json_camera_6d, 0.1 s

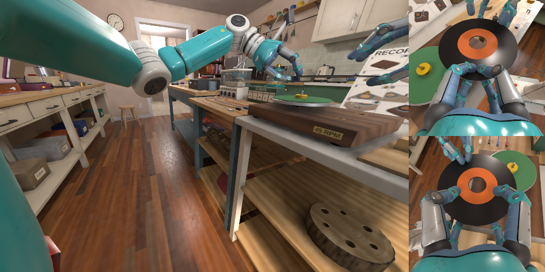R 344 -143 284, -41 36 84, 85 49 21, 76, tips 0 -45 123, 44 0 123, 0 44 123, -45 0 123. L 248 -166 370, 73 66 -17, -2 -23 -97, 7, tips 0 9 123, 10 0 123, 0 -12 123, -11 0 123. Base. Head 40 23. Camera 155, 0 -92 -39
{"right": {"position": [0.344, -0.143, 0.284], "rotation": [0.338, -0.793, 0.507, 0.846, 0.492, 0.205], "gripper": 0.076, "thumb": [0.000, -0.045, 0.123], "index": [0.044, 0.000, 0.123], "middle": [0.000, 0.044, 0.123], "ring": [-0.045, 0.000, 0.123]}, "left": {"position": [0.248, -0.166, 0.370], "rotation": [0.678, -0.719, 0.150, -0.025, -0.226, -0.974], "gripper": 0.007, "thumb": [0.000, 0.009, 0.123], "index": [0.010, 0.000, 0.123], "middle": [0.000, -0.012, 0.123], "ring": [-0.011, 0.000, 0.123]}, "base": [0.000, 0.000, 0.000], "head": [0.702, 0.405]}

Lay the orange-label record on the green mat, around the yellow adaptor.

{"right": {"position": [0.344, -0.143, 0.284], "rotation": [0.337, -0.793, 0.507, 0.846, 0.491, 0.206], "gripper": 0.074, "thumb": [0.000, -0.045, 0.123], "index": [0.045, 0.000, 0.123], "middle": [0.000, 0.043, 0.123], "ring": [-0.045, 0.000, 0.123]}, "left": {"position": [0.249, -0.166, 0.370], "rotation": [0.684, -0.715, 0.146, -0.027, -0.225, -0.974], "gripper": 0.000, "thumb": [0.000, 0.007, 0.122], "index": [0.006, -0.002, 0.121], "middle": [-0.001, -0.004, 0.119], "ring": [-0.004, -0.002, 0.119]}, "base": [0.048, 0.000, 0.002], "head": [0.700, 0.405]}
